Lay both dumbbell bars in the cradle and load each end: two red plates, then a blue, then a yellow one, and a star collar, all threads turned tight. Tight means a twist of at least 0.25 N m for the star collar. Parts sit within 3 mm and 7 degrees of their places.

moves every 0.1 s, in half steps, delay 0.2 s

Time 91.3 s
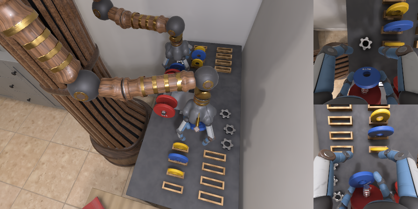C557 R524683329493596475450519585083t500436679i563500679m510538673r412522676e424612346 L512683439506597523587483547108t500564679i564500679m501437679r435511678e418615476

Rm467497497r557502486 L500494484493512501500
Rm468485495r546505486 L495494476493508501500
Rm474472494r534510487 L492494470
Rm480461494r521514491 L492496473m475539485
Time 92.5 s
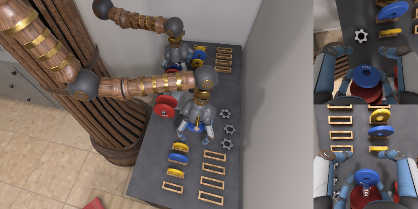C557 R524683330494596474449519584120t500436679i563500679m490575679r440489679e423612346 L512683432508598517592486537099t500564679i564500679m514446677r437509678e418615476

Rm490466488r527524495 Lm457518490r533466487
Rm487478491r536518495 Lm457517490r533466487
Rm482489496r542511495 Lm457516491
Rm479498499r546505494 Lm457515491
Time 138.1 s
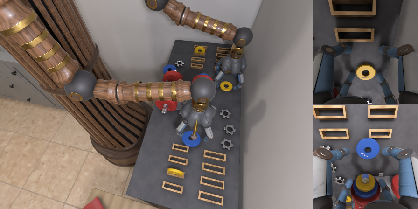C557 R525685338502600505451496587135t500423679i577500679m500578679r422500679e420613347 L581700415500600500587500550116t500568679i567500679m500432679r433500679e488596451

L496460501498494501500
L493442504496484501500
L487430503489460502500
L480422504483434505500
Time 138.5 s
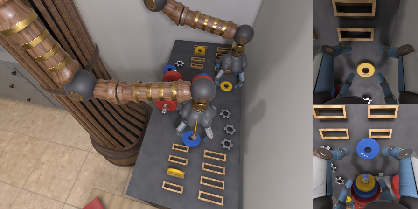C557 R525685338502600505451496587135t500423679i577500679m500578679r422500679e420613347 L581696415500600500586500551116t500568679i567500679m500432679r433500679e486597452

L475418508480414507500
L471416509477402510500
L470416511473398515500
L470416508472400519500
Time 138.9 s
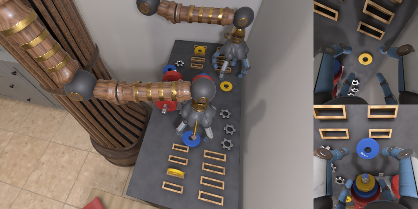C557 R525685338502600505451496587135t500423679i577500679m500578679r422500679e420613347 L577679415501599488555509583116t500568679i567500679m500432679r433500679e477603455

L473422502471406525500e472510498
L473430494470410526500
L479450473468414531500
L485474452467416535500
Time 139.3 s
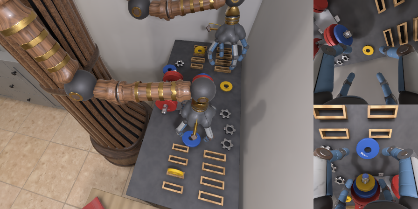C557 R525684338502600505451496587135t500423679i577500679m500578679r422500679e420613347 L571661416504595470483530594116t500568679i567500679m500432679r433500679e466608457

L494498444468416539500
L505524451467414545500
L515546466467414550500
L521558482468416555500
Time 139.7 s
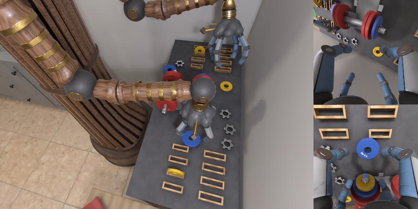C557 R525684338502600505451496587135t500423679i577500679m500578679r422500679e420613347 L568655407507588452423535554116t500568679i567500679m500432679r433500679e461610457

L525564492471420560500
L527566495470422563500
L526562493472424562500
L523560493473426561500
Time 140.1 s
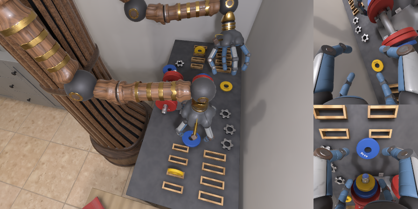C557 R525685338502600505451497587135t500423679i577500679m500578679r422500679e420613347 L573666401507578438400501491116t500568679i567500679m500432679r433500679e464609455

L517548495480440550500
L510532496487460533500
L504518499492478518500
hold
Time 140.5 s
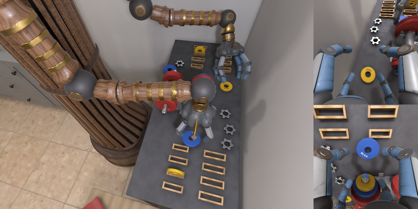C557 R525685338502600505451497587135t500423679i577500679m500578679r422500679e420613347 L578679399509568428428455448116t500568679i567500679m500432679r433500679e470606452

L500498500500498500500
hold
L497498500502500499500
L497502500
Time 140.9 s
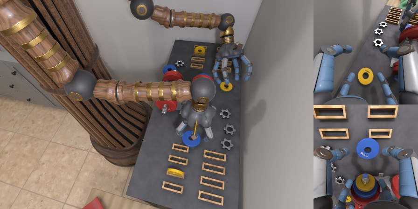C557 R525685338502600505451496587135t500423679i577500679m500578679r422500679e420613347 L579681399511567426438447443116t500568679i567500679m500432679r433500679e471605452

L498506501
L500514500
L500524500e520490490
L500528500
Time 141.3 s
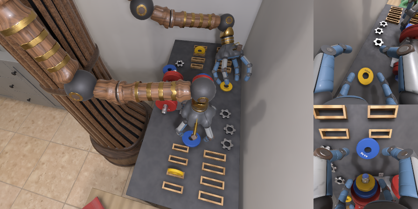C557 R525685338502600505451496587135t500423679i577500679m500578679r422500679e420613347 L579682399511567427437447443116t500568679i567500679m500432679r433500679e471605452

L499526498
L498524501
L497522500
L498518501
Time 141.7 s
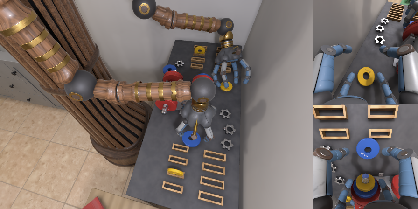C557 R525685338502600505451496587135t500423679i577500679m500578679r422500679e420613347 L580688398511567426437447443116t500568679i567500679m500432679r433500679e474604451

L497512503
L496506501
hold
hold
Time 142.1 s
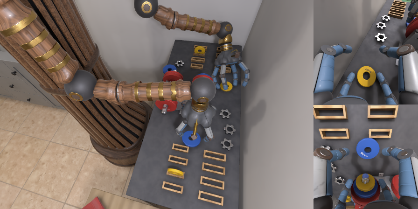C557 R525685338502600505451496587135t500423679i577500679m500578679r422500679e420613347 L580692399511567426437447443116t500568679i567500679m500432679r433500679e476603451

L498502501t500496500i497500500m500504500r503500500
L497506503t500491500i491500500m500509500r509500500
L497506503t500488500i488500500m499512500r512499500
L497504503t500488500i488500500m499511500r512499500
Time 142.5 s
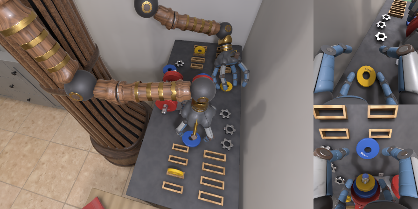C557 R525684338502600505451496587135t500423679i577500679m500578679r422500679e420613347 L580693399511567427437447443112t500566679i566500679m501435679r434501679e476603451

L498502504t500498499i498500499m499503499r503499499
L498502504t500497498i494500498m499508497r508499497
L498502504t500494497i488500496m498515495r515498495
L498502504t500490497i484500496m498519495r519498495
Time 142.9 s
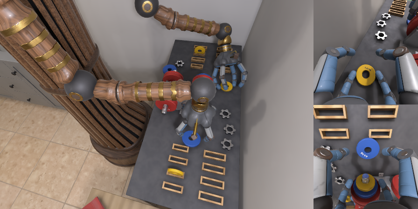C557 R525685338502600505451496587135t500423679i577500679m500578679r422500679e420613347 L579694399511567427437447443093t500555679i556500678m502443679r443502679e476603451

L498500504t500492498r517497496
hold
Lt500501500i501500500m494511497r511494497
Lt500506504i512500505m496498502r499496502
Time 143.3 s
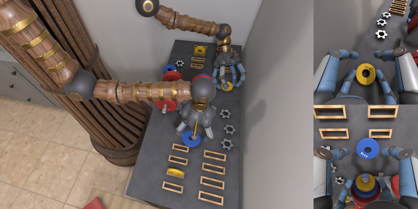C557 R525685338502600505451496587135t500423679i577500679m500578679r422500679e420613347 L579695400511567426437447443077t500546675i540500674m507449677r448507677e477602452

L497498500m495498502r499495502
Lm494499502r500494502
Lt500501500m493501501r502493501
Li501500500m492502501r502492501
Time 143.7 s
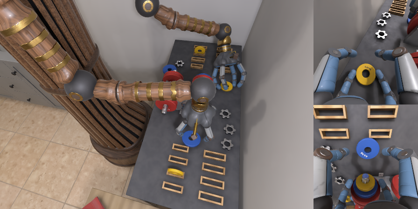C557 R525684338502600505451496587135t500423679i577500679m500578679r422500679e420613347 L579695400511567426437447443086t500551679i551500679m505446679r446505679e477602452

Lm492502500r503492500
Lm491503499r504491499
L497500500m490503499r504490499
L496498501m490504499r505489499
L497494503m490505499r506489499
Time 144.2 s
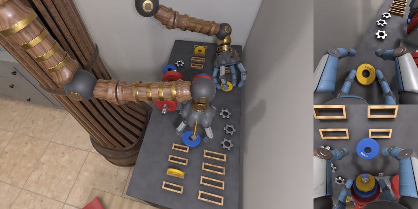C557 R525685338502600505451496587135t500423679i577500679m500578679r422500679e420613347 L580695400511567427437447443087t500552679i552500679m504446680r445504680e477602451

L497490503m490506498r507489498
L496484501m490508498
L496478501m491510497r510491497
L497470500m492513497r512493497
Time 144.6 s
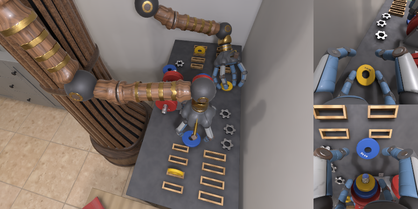C557 R525685338502600505451496587135t500423679i577500679m500578679r422500679e420613347 L580694400511567427437447442091t500552679i552500679m500442680r442500680e476603451

L497468500m493514497r514493496
L498474501m494515496r515494496
L498484501m494517496r516494496
L497490500m494518496r517494496
